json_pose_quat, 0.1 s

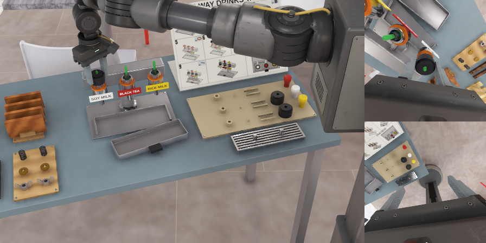R 457 -7 448, 0 0 -100, 0 -100 0, 110. L 397 756 207, 1 0 -100, -71 71 0, 45. Base. Camera -840 465 1131, 74 2 -67, 0 -100 -3
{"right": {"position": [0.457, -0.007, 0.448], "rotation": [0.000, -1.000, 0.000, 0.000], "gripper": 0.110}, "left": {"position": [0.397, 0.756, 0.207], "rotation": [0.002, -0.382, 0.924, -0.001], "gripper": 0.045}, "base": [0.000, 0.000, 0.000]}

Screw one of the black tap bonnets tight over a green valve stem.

{"right": {"position": [0.457, -0.007, 0.447]}, "left": {"position": [0.397, 0.756, 0.204], "gripper": 0.035}}
